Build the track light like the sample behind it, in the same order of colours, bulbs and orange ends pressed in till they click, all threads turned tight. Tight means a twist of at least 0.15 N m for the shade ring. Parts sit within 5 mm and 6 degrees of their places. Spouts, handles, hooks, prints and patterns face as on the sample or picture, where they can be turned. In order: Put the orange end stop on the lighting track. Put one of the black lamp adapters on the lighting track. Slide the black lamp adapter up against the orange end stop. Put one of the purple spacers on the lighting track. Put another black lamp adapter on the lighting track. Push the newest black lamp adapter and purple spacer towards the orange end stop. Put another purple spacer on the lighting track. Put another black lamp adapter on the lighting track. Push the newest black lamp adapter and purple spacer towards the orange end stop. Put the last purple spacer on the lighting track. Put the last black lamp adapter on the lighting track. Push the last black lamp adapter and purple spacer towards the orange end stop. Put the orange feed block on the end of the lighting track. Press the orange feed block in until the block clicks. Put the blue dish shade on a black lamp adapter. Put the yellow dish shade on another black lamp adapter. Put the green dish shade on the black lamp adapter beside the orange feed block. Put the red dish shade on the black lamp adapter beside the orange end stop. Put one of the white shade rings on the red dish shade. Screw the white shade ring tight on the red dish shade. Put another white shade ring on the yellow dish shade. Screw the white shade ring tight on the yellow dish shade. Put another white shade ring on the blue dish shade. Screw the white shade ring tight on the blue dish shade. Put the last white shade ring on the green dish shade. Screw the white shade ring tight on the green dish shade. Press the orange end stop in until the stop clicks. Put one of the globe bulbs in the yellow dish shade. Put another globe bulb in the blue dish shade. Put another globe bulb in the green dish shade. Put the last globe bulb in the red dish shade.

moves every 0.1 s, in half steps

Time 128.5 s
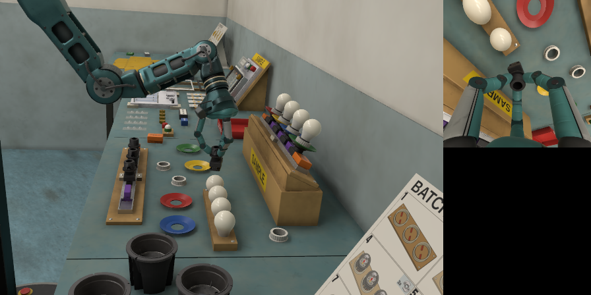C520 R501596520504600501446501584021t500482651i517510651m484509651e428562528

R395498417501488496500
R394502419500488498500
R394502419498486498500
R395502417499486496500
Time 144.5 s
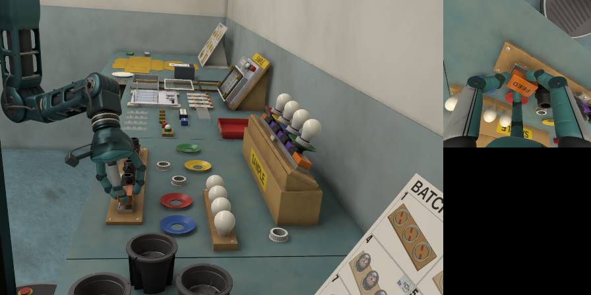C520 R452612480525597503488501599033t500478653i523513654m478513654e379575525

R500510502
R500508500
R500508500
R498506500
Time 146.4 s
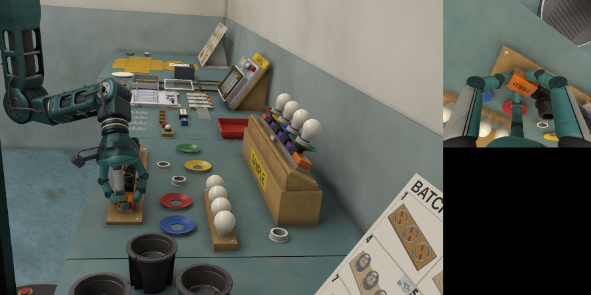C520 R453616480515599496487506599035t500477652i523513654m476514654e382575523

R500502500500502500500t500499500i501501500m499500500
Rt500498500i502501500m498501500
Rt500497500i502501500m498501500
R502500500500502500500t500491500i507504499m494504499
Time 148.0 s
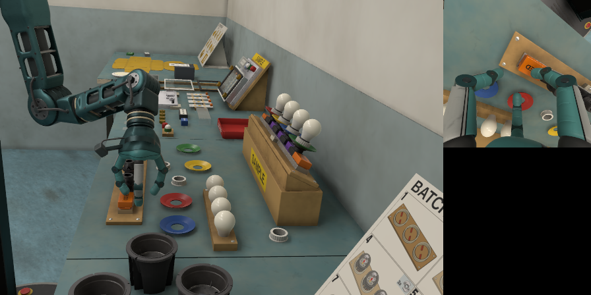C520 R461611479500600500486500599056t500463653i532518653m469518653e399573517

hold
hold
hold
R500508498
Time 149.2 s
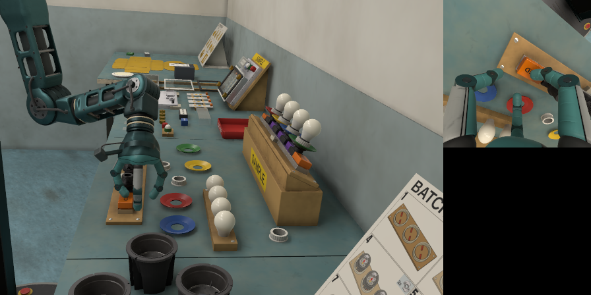C520 R460613480499600501486499599055t500463653i530517649m469518653e399573517

Ri503502506
R504522499t500497500i506504506m497502500
R502508500t500491500i513507506m492505500
R502490500t500490500i517510506m491505500
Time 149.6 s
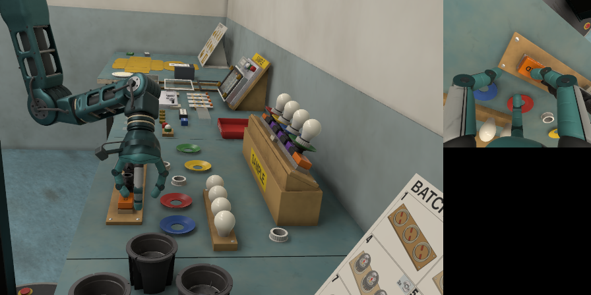C520 R461612479499600501486499599063t500458653i532519653m464521653e400573517

R502480500i518511504
R506474497i515509501
R526476489i500500498
R549488479i494497497
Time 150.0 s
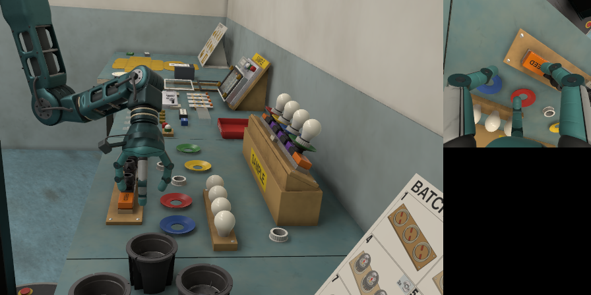C520 R465608478500600500486500599082t500453653i547527655m460523653e402573516

R575508466
R590524460i496498498
R582534465
R562536474
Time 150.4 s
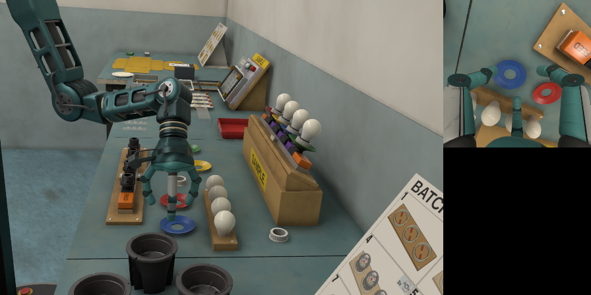C520 R482613470499600501486499599077t500453653i541524652m460523653e417567510

R534528485
R513518494
hold
hold
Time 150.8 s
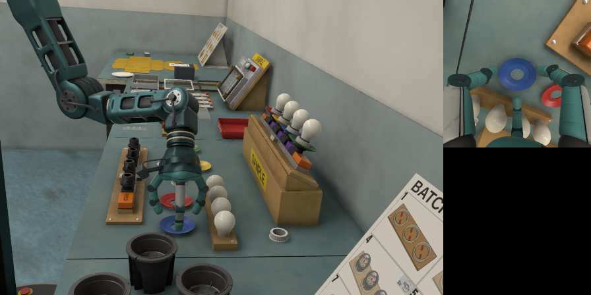C520 R484617469500600500487500599077t500453653i541524652m460523653e421565509

hold
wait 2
R500508500
R502518500
R500520502
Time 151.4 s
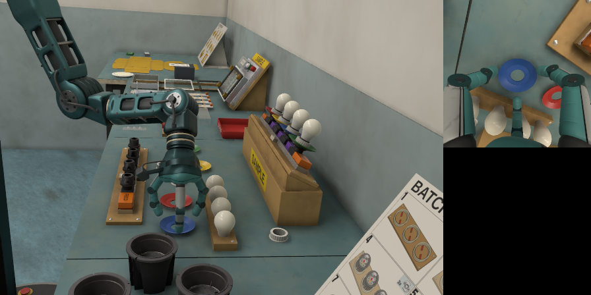C520 R485619469500600500486500599077t500453653i541524652m460523653e420565509

R500516500
R500510500
R500504500
hold
hold
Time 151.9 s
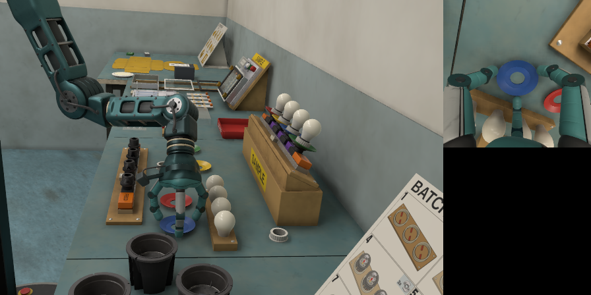C520 R485621469500600500486500599077t500453653i541524652m460523653e420565509

Rt500506500i495497500m505497500
Rt500511500i490494500m510494500
Rt500512500i490494500m511494500
Rt500502499i497498499m503498499
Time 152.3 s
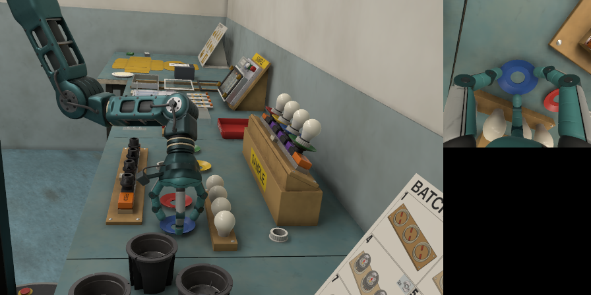C520 R485620469500600500486500599062t500463653i536521653m466520653e420565509

Rt500507498i491495498m509495497
Rt500506498i490494497m510494497
Ri488493497m511494497
Rt500508498i487493497m512493497
Rt500509498i486492497m513492497
Rt500510498i485491496m515492496
Rt500511497i484491495m516491495
R500496502i483490495m517490495
R500482502t500512496i481489494m518490494
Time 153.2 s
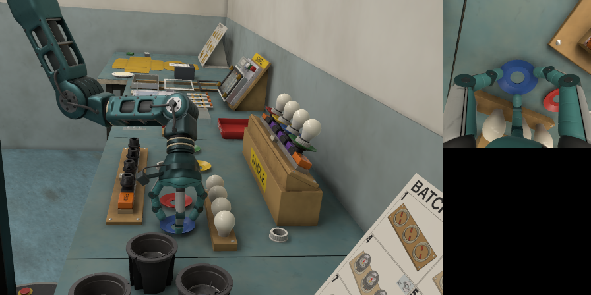C520 R485620469500600500486500599061t500463652i536521652m466520652e420565509

R495460520498494500500
R489442549498486500500
R473438579500478502500
R456442601500472502500
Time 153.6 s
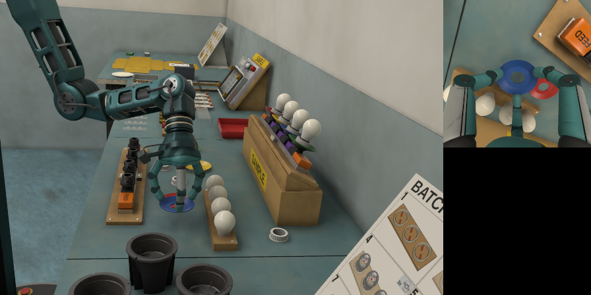C520 R482609478500600499477501597061t500463652i536521652m466520652e416568513

R436452608502468500500
R421460606502466500500
R408466598502466502500
R400470595502466502500
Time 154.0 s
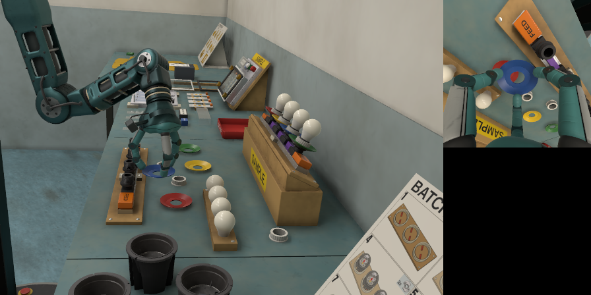C520 R467600501501600499455501589061t500463652i536521652m466520652e400573522

R403482585502468502500
R415496573502476502500
R438508552502484502500
R468516528
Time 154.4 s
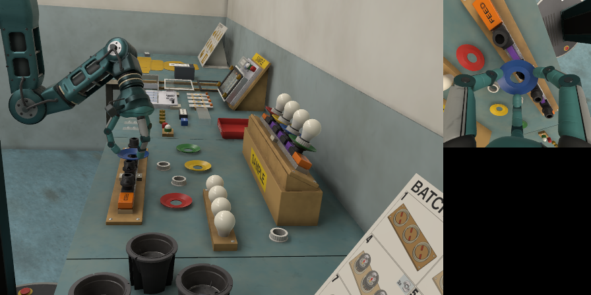C520 R449598516501600499440501580061t500463652i536521652m466520652e383575523

R488516511
hold
hold
hold
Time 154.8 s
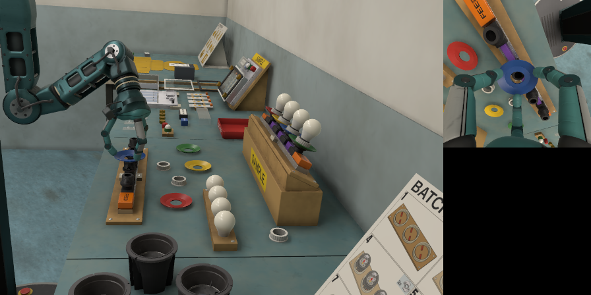C520 R448600518500600500439500579061t500463652i536521652m466520652e381575523

hold
hold
R500508500
R498516502
R496522501
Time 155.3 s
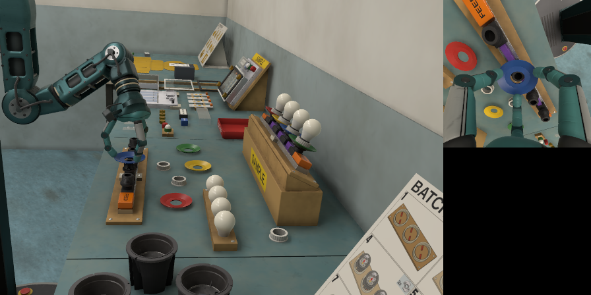C520 R448602518500600500439500579061t500463652i536521652m466520652e380575523

R498522500
R500520500
R500518500
R500512500
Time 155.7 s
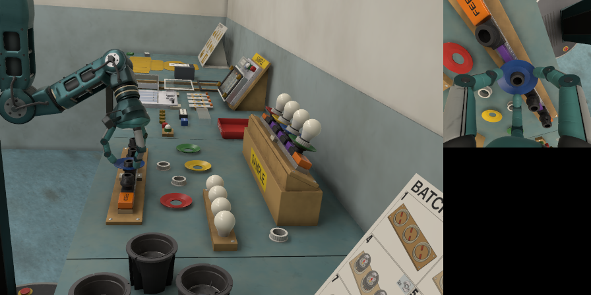C520 R448606518500600500439500579061t500463652i536521652m466520652e377575522

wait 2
Rt500512497i482489495
Rt500507498i487493496m512493496
R500500500500502500500t500497500i497498499m501499499
Rt500491501i505503500m494504500
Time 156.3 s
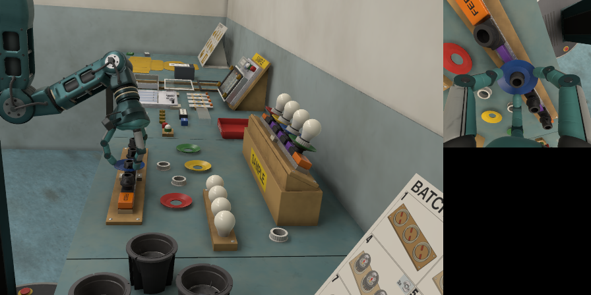C520 R448607518500600500439500580062t500463652i535520652m466520652e377575522

Rt500489501i506503500m492504500
R502500500500502500500t500490501i507504501m491505501
Rt500496500i503502500m496502500
R500500500
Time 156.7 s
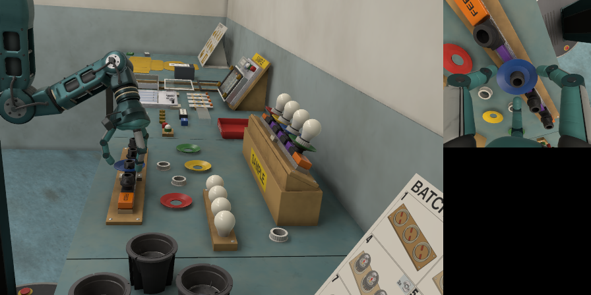C520 R448607518500600500440500580079t500452653i541524653m458524653e377575522

Rt500501500
R500498500500502500500
R500484500
R505470505
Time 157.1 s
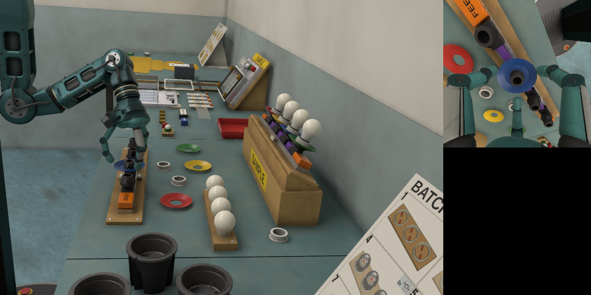C520 R448605518500600500441500581078t500453653i541524652m459524652e378575522

R523470521
R547480543
R570500566500498500500
R587514583
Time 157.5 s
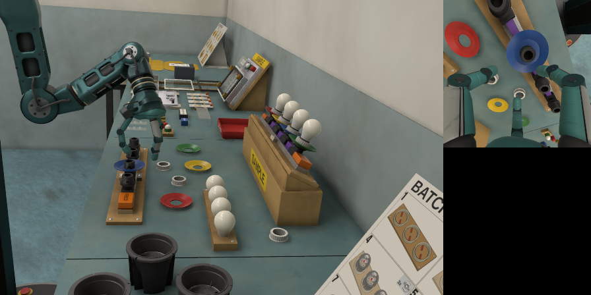C520 R459602528500600500441500580078t500453653i541524652m459524652e390575525

R595522588500498500500
R595528588
R593534588502498498500
R591536585502498498500
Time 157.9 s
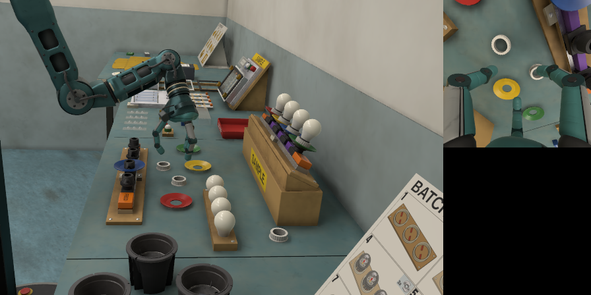C520 R479609547500600499440500580078t500453653i541524652m459524652e409570534

R579540574
R561540557
R536534533
R514522514
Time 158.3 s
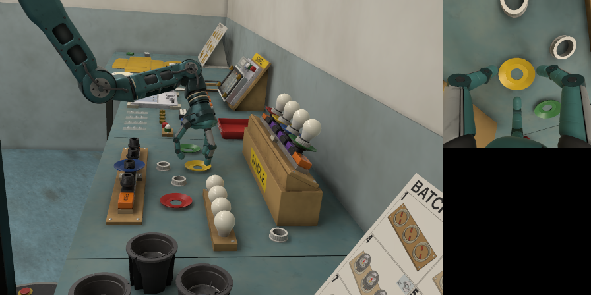C520 R491616557500600499439500580078t500453653i541524652m459524652e421564542

R504512503
R500504500500498498500
R500500500
hold
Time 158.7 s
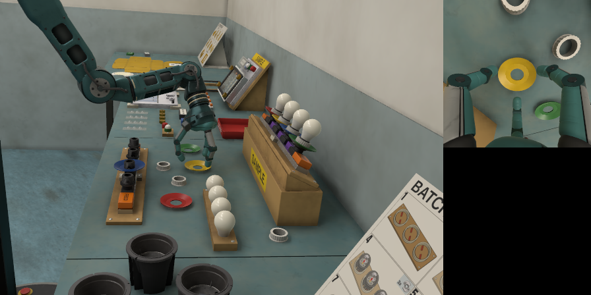C520 R491617557500600500439501579078t500453653i541524652m459524652e421564542

hold
hold
R500508498
R500516498502500502500
R500518498
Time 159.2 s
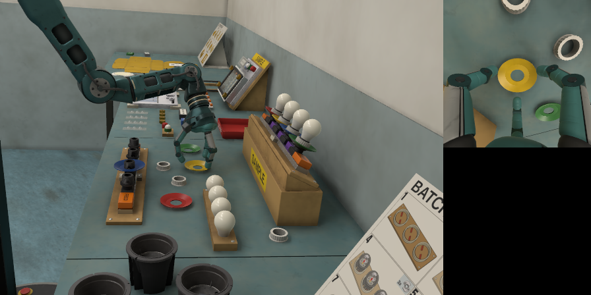C520 R491619557500600500439500579078t500453653i541524652m459524652e421564542

R500514500500502500500
R500510500
R500504500500500500500
hold
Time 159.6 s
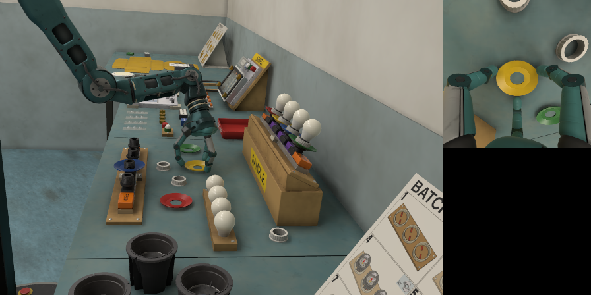C520 R491621557500600500439500579078t500453653i541524652m459524652e421564542

hold
Rt500506500i495497500m505497500
Rt500511500i490494500m510494500
Rt500512500i490494500m510494500
Rt500501499i499500500m501500500
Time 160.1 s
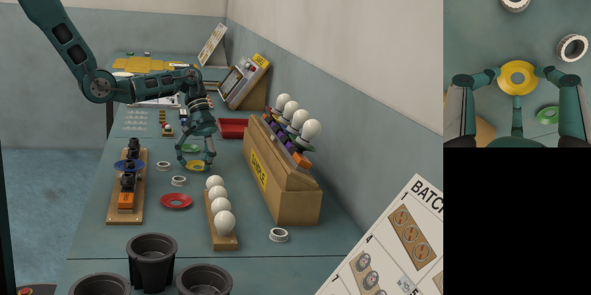C520 R491620557500600500439500579064t500460653i535520652m465520652e421564542

Rt500507498i492495498m507496498
Rt500506498i490494498m508495498
Rt500509498i488493497m511494497
Rt500508498i487493497m512493497
Rt500509498i486492496m513493497
Rt500510498i485491496m514492496
Rt500511497i484491495m515491495
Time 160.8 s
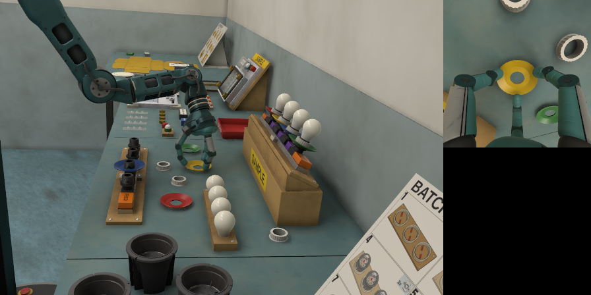C520 R491620557500600500439500579061t500463652i535520652m466520652e421564542

R494498497t500512497i483490495m516490495
R487486494t500513496i482489494m518490494
R470466486500496500500
R443450474500490500500
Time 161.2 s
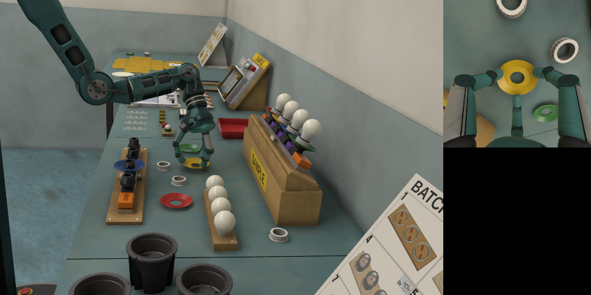C520 R488617556500600500438500579061t500463652i535520652m466520652e418566540

R414440464500484500500
R395434457500480500500
R383438453500478502500
R379444453500478502500
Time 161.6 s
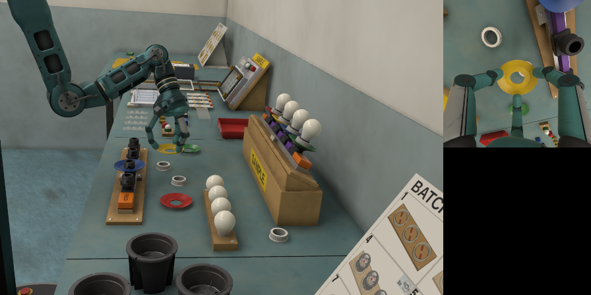C520 R467604547500600501428500570061t500463652i535520652m466520652e401573532

R387458456500480502500
R402478462500484502500
R429496474498490502500
R461510487
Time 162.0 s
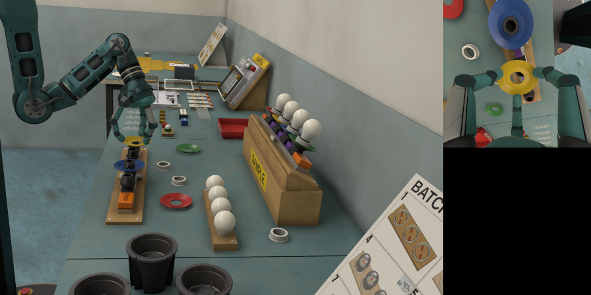C520 R447598540500600500421500561061t500463652i535520652m466520652e383575524

R486514496
hold
hold
hold
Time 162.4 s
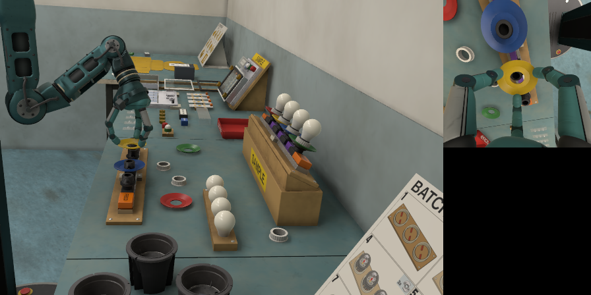C520 R445600539500600500421500561061t500463652i535520652m466520652e381575522

hold
hold
R504508501
R506518501
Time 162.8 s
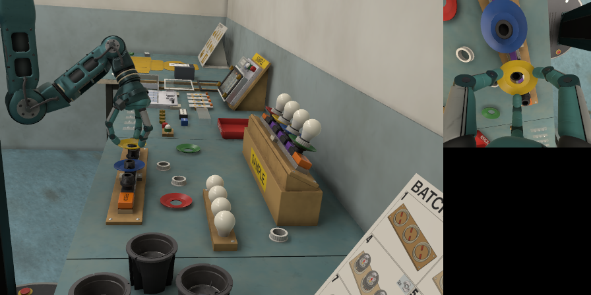C520 R445600539500600500421500561061t500463652i535520652m466520652e381575522

R504522501
R502522500
R500522500
R500520500
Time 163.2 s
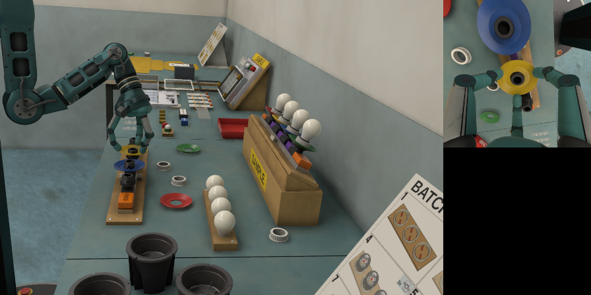C520 R446605540500600500421500561061t500463652i535520652m466520652e380575521

R500514500
hold
hold
hold
R500500500502502500500t500507498i487493497m512493497
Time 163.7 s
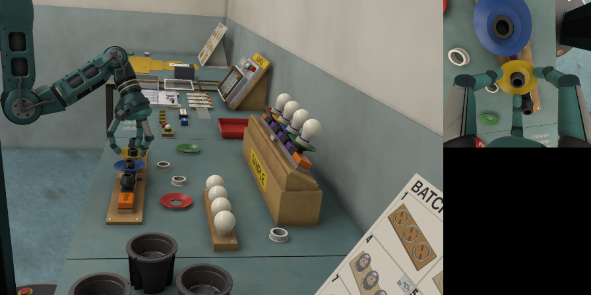C520 R446607540500600500421500561061t500463652i535520652m466520652e379575521

Rt500497500i498499499m501499499
Rt500490500i505503500m494504500
Rt500489500i507504500m492504500
R500500500500502500500i508505501
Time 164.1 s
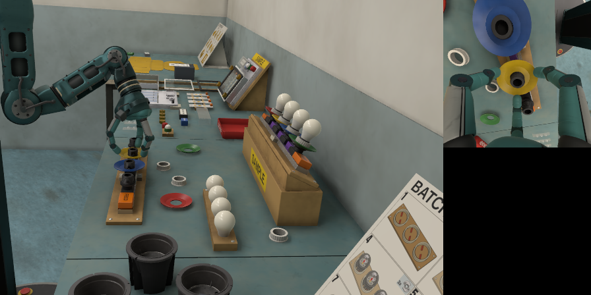C520 R446607540500600501421499562071t500456652i537522652m462522652e379575521

Ri504502500
Rm499501500
hold
R500498500500502500500
R500484500
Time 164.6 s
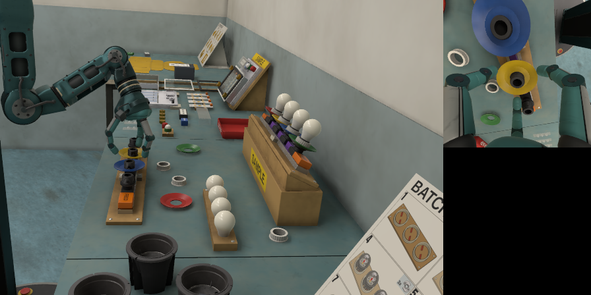C520 R446607540499600501422499563078t500452652i541524652m459524652e379575521

R503470505
R517468521500502500500
R533476541498504500500
R551490566500508500500
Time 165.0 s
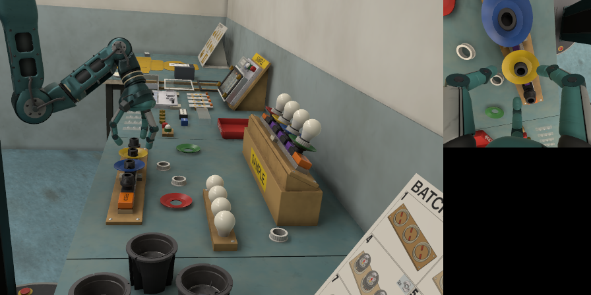C520 R449601544500600500423500564078t500452652i541524652m459524652e386575525

R565504584500512500500
R572514595500512500500
R573520597500512500500
R569524598500514500500
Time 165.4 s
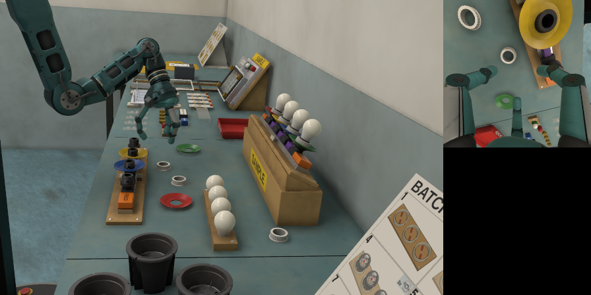C520 R464603562499600500429500570079t500452652i541524652m459524652e403571539

R565526600502514498500
R558528603502514498500
R550532602500512500500
R539540584500510500500
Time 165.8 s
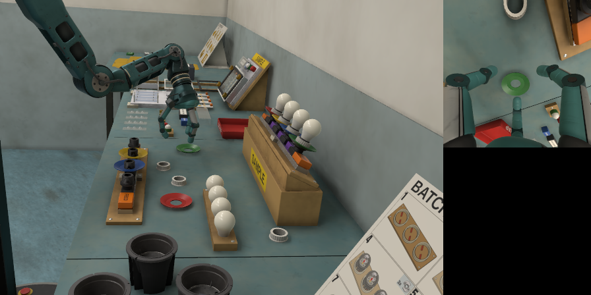C520 R477609584499600499437500577079t500452652i541524652m459524652e417561554

R528544560502506498500
R514536532
R505522511
R500510500
